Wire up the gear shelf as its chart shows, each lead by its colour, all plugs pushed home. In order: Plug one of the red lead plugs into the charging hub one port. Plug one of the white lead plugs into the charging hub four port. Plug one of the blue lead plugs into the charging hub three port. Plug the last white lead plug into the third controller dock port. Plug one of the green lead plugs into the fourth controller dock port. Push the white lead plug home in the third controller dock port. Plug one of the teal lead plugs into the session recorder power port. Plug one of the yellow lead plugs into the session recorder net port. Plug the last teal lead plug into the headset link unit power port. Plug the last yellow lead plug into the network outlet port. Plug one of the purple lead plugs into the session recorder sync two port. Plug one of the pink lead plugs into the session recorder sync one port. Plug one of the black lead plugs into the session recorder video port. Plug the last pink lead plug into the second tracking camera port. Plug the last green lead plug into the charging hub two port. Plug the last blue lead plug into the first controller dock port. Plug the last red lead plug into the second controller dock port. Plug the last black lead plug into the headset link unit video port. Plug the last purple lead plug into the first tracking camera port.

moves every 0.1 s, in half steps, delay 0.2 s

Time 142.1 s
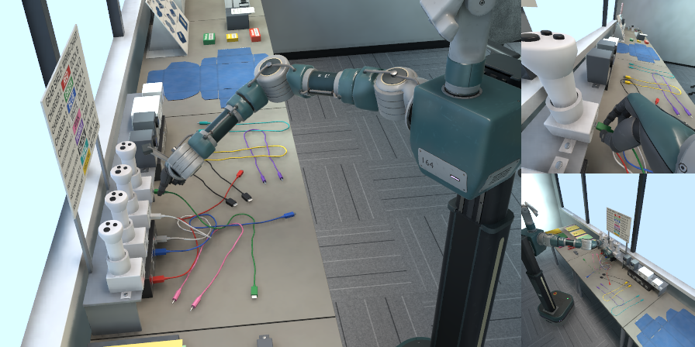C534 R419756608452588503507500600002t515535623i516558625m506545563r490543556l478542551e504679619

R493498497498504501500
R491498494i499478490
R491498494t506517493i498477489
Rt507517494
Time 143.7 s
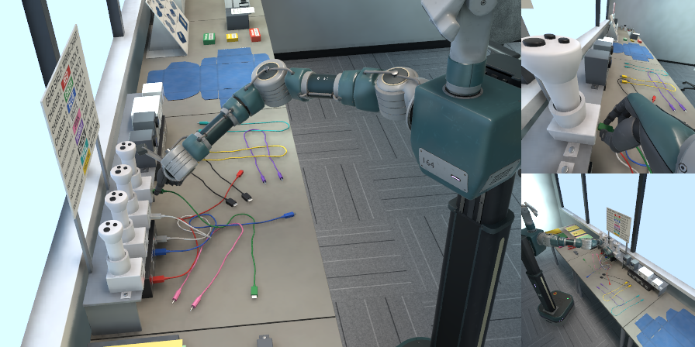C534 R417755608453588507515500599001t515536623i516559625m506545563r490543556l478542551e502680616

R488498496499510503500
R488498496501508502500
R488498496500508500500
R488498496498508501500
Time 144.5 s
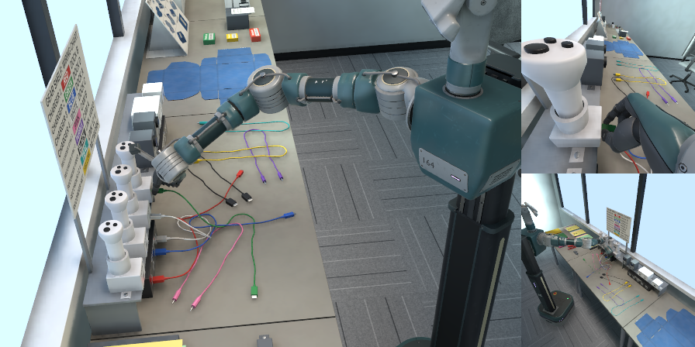C534 R415755608454588513526500596000t513537623i518559625m506545563r490543556l478542551e499682610

R496498498t506510497i499485494
R502498499t501501500i501499500
R506498498500500500500t501499500i503501500
R507498500t501499500i502501500
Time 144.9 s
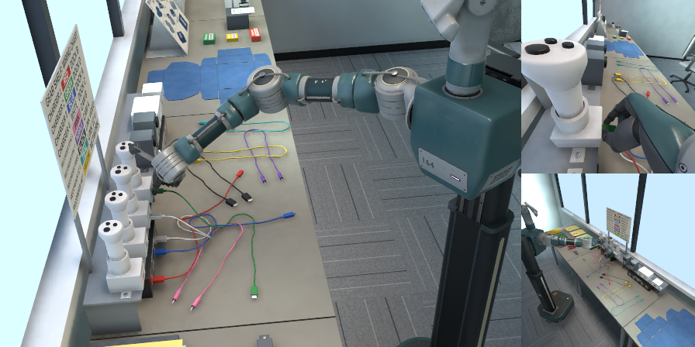C534 R415755608454588512526500596000t512537623i516560625m506545563r490543556l478542551e499682610

R513490501t501498500i501501500
R526474502t501497500i501501500
R547462502502492499500t501493501i499505500m500499504r500499502l500499501
R574458503502478499500t501493501i497505499m500499506r500498506l501498505
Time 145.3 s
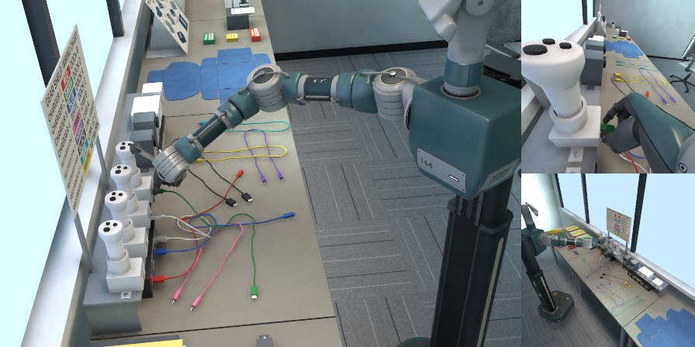C534 R416754608454588512526500596004t513535623i519562626m506545563r490543556l478542551e500681612

R589464503500470500500m500500507r500499505l500499503
R584478504498468501500t501497501i498502500m500500506r500499503l501498505
R568488500500470500500i499501500m500500502r500500502l500499504
R550494500500476500500i499500500m500500502r500500502
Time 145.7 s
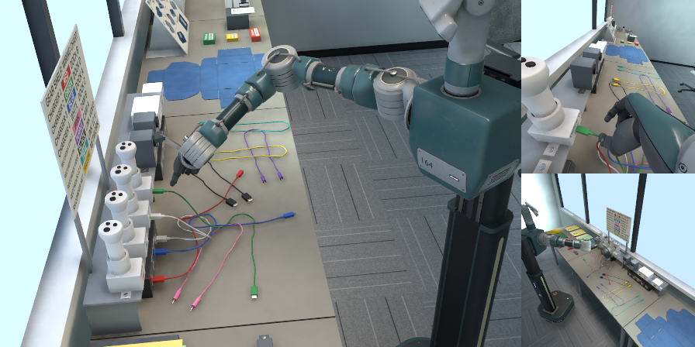C534 R432746609453588505511500599013t514528624i516567625m506544569r490541561l478540555e510675627

R535496498500484500500m500500502r500500502
R522496500500490500500r500500502l501500501
Rm500500502r500500502l501500501
Rm500500502r500500502
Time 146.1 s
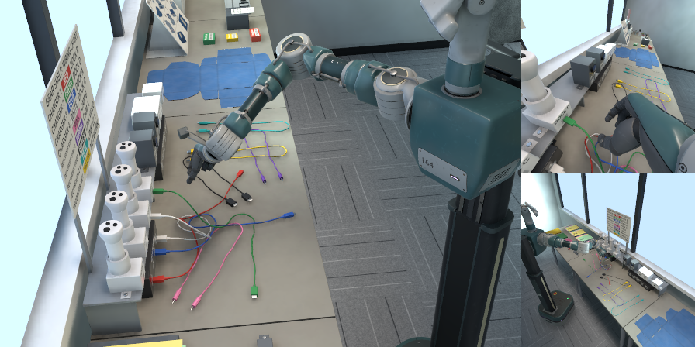C534 R441745609452588498495500600014t515527624i516568625m506543572r490541563l478539558e519672636

hold
Rr500499501
R504498499
Rt500499500i499501500
Rt500492501i499510502
Rt500478502i499523502
Rt500468500i500532499
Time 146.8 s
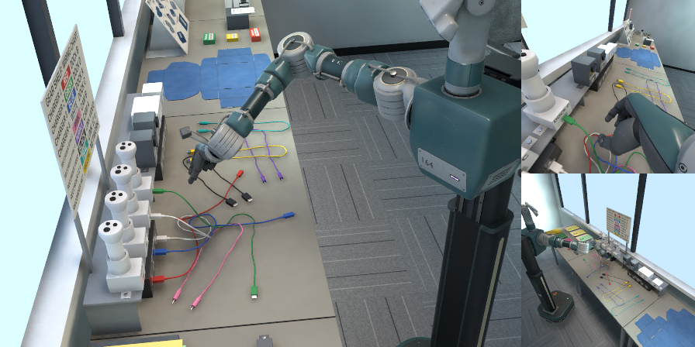C534 R442745608452588497494500600014t515527624i515568625m506543574r490540566l479539559e520671637

Rt501469497i501527496
Rt500481496
hold
Rt500497499
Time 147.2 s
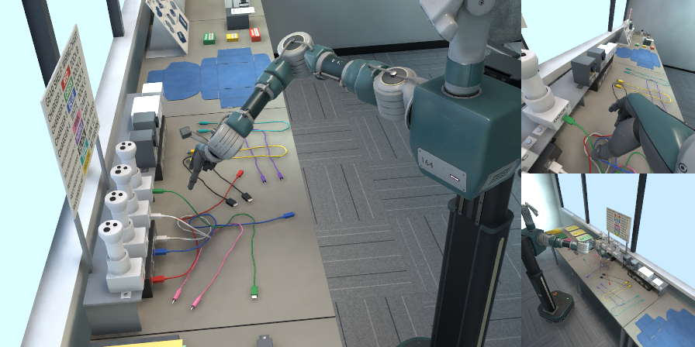C534 R442745609452588497494500600060t515497625i515600626m506543574r490540566l479539559e520671637

hold
hold
R498502501t500510501i500497500
R496504501t500515501i500492500
R494506502t500515499i500491500
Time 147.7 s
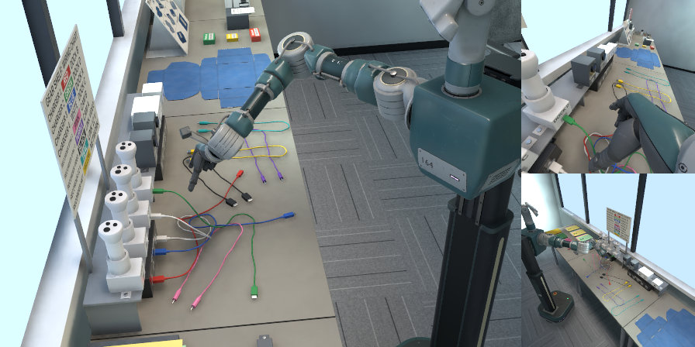C534 R442745609452588497494500600070t515488623i515601625m506543574r490540566l479539559e520671637

R494506502t500513493
R494508499t500513484i499492491
R494508499t501511485i500490485
R494506502501500502500t501510489i501489483
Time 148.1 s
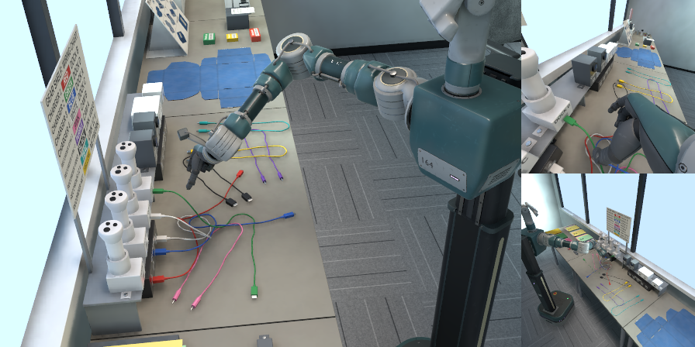C534 R440747609452588497494500600047t515505622i516591626m506543574r490540566l479539559e519672637

R494506502t501511495i501491489
R494506502t501510499i501490496
R494506502t501511499i501490499
R496506501t501507500i502488500
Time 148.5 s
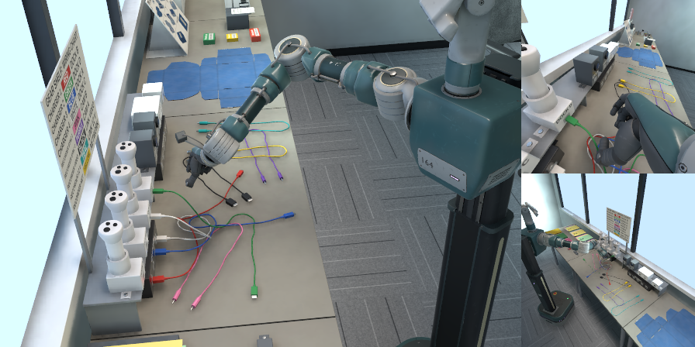C534 R438749609452588497494499600026t517520607i516577608m506543574r490540566l479539559e518673635

R496506501499500503500t500504500i500495500
R494506502t500502500i501495500
R494506502t499495499i500498499
R493504500t500500498i501493497m500500498r500500498l500500498
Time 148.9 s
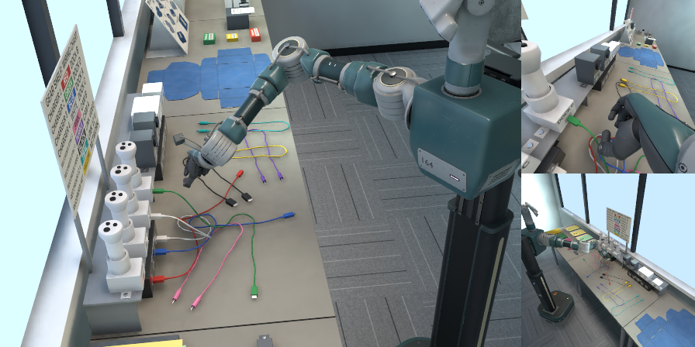C534 R436750610451587497494499600009t518530606i518565608m506543574r490540566l479539559e517673634

R493504500t500501500i500499500m500501500r500500501l500500501
R493502500m500500501r500500501l500500501
R492502498t500501500i500499500m500500501r500500501l500500501
R479504497t500501501i500501501
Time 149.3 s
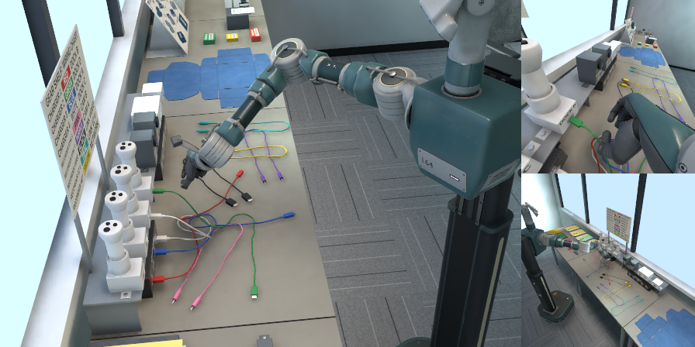C534 R434752610451587497494500600007t517530605i518560606m506543573r490540565l479539558e516674633

R467506498
R473504499
R486500500
Re495494496
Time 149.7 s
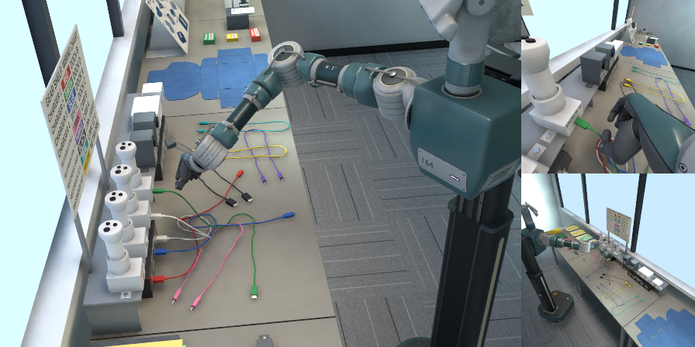C534 R429753610451587497494500600007t517531607i518562608m506543574r490540566l478539560e513675631

hold
hold
hold
R494508492
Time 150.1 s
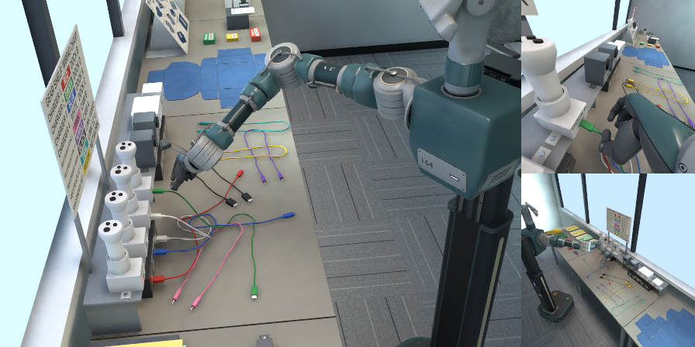C534 R427753610451587497494500600007t517531607i518563608m506543574r490540566l478539560e512675629

R485516488
R482522491
R483524497
R492520498
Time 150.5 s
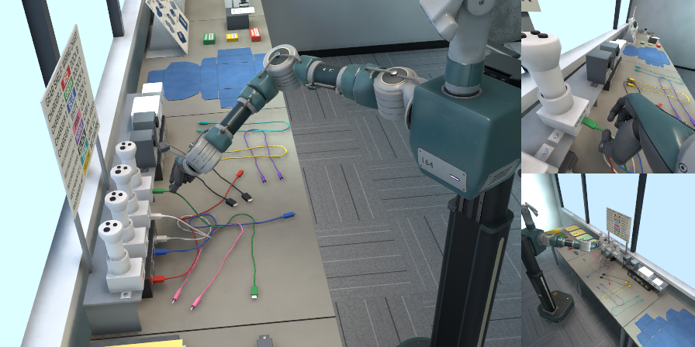C534 R425755609451587497494500600007t517531607i518563608m506543574r490540566l478539560e510676627

R500510500
R503502501
hold
hold
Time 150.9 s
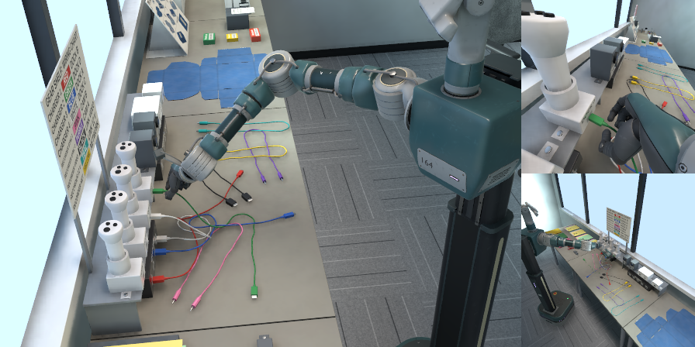C534 R422760608451587497494500600007t517531607i518563608m506543574r490540566l478539560e508678624

hold
R503498501t500505500i500495500
R501498502
R501498502498500501500i500494500
Rt500502499i501494499
R503496501i501494499
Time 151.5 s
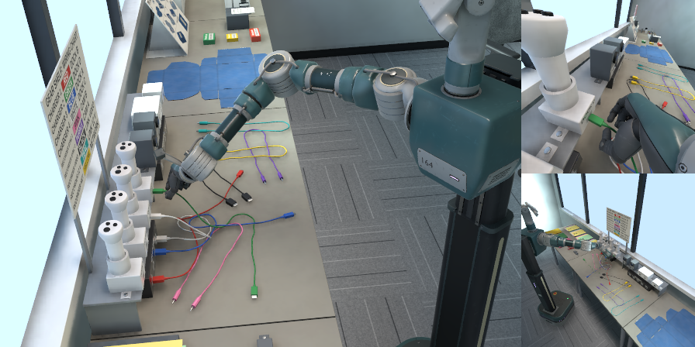C534 R422760608451587497494499600002t517535607i518559608m506543574r490540566l478539560e508678624

R502496503i501495499
R503496505t501503500i499500500
R502496506t501501499i500498499
R495498503t501507496i501493496m500500498r500501498l501500498
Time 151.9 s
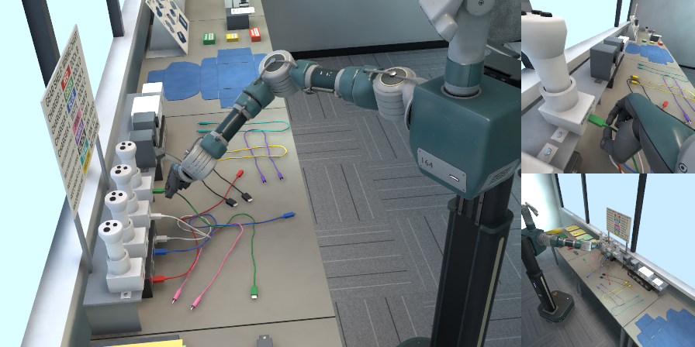C534 R422760609451587497494500600000t517536607i519554608m506543574r490540566l478539560e508678625

R487498499500498500500i502492496m500500497r500500497
R484498494t501507496i501492496m500500497r500500497l501500497
R480500492499498503500t502508496i502491495m500500497r500500497
R476500489t503510496i502489494m500500497r500500497l501500498
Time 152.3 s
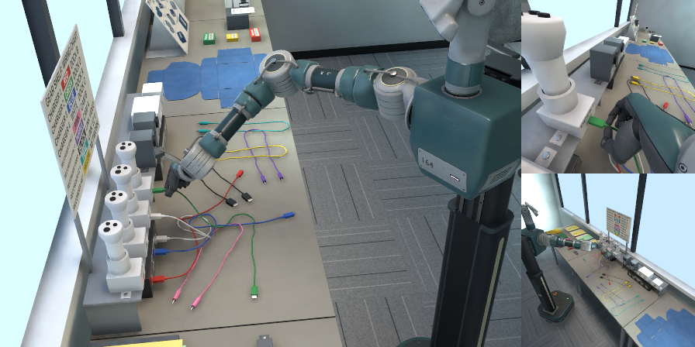C534 R421760610451587497493500600000t516537605i519553608m506543572r490541564l479539558e508678624

R473498489t503511495i502488493m500500497r500500497l500500498
R473498489t504513493i503487492m500500497r500500497l500500498
Rt504514492i503486491m500500497l500500498
R473496489m500500497r500501497l500501498
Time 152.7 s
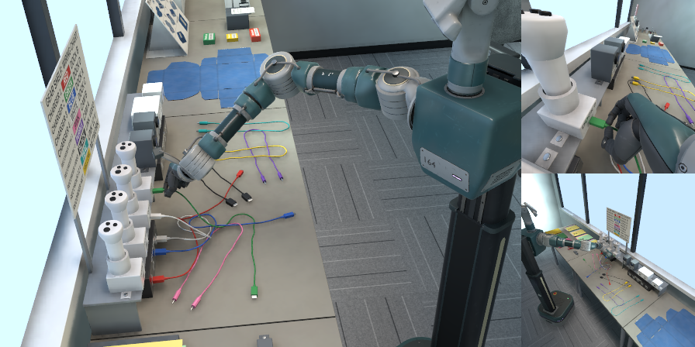C534 R421760610450587497494500600000t516537605i519553607m506544569r490540561l479539555e507679623

Rt504514493m500500497l500501498
R476496489i503486492
R489496495t503509496i502491495m500500501r500500501l500500501
R503498501500500500500t503501500i500501499m500500505l501498503
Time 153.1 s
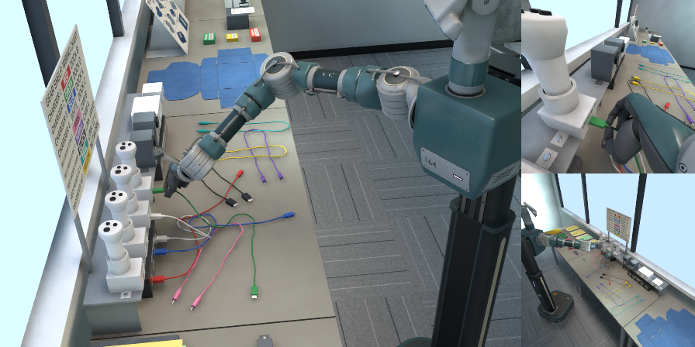C534 R421760610450587497494500600000t515537605i519553607m507544565r491541558l479540553e507679623

R504498499t502495502i499509500m500500509r499500505l500499505
R506496498t502493503i499510501r500499505
R517480496t501493502i499510502l500499503
R531464492i499505501m500500502r500500502l500500502
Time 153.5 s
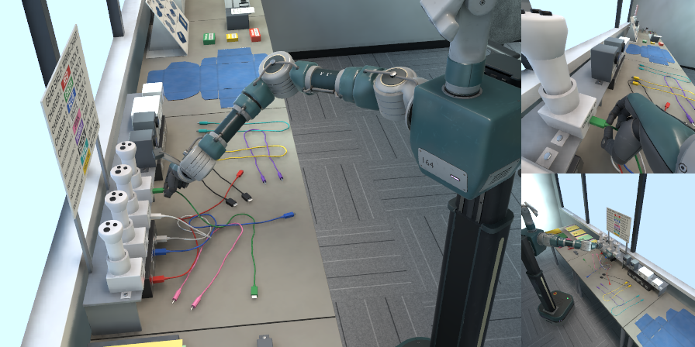C534 R421760610450587497493500600000t517537605i519555606m507543569r490541560l479539555e507679624

R548456471t500499499i500501500r500500502
R555458442t500501499i500498500r500500502l500500501
R544474415r500500502l501500501
R532492404e469504465
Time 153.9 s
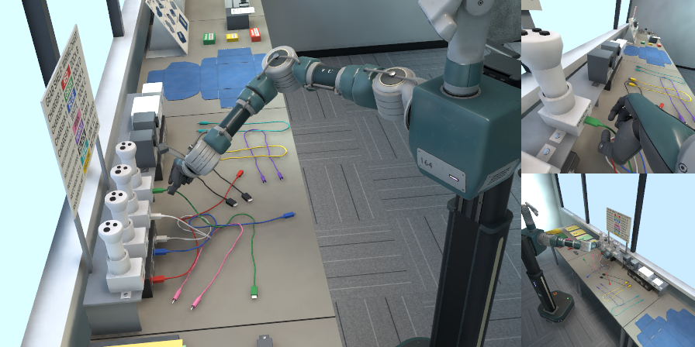C534 R426755607450587497494500600009t518530607i518565608m507543574r490540564l478539558e511676628

R522502406
R510502418
R492506448499500498500
R474504472
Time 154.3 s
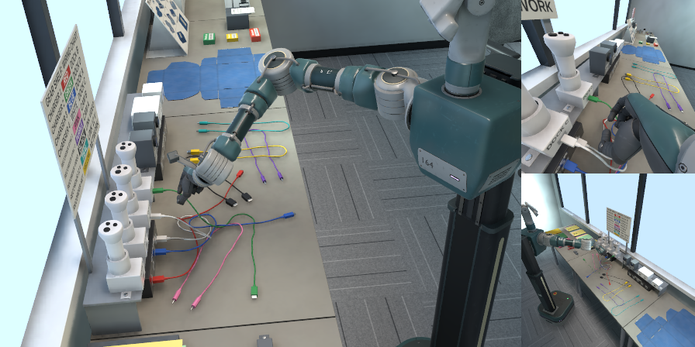C534 R434751589450587497493499600007t518531606i518563608m507543574r490540566l479539559e506677623

R476502489
R488500496
R497500499
hold
